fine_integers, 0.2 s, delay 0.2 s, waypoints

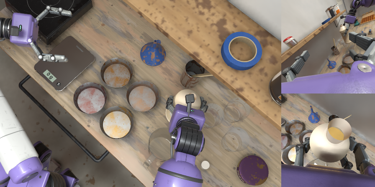R 612 -322 1138, 56 34 -76, 46 -89 -7, 86. L 483 72 1275, 62 -79 -7, -76 -57 -30, 128. Camera 261 -382 2148, 26 18 -95, 68 -73 4
61247,-32236,113780,-26830,-6122,-9665,8558,48316,7250,127542,16778,-11682,18221,12800

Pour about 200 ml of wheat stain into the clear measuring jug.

56325,-30446,116195,-26150,-3131,-7544,7587,48188,7304,127585,16779,-11683,18228,12800
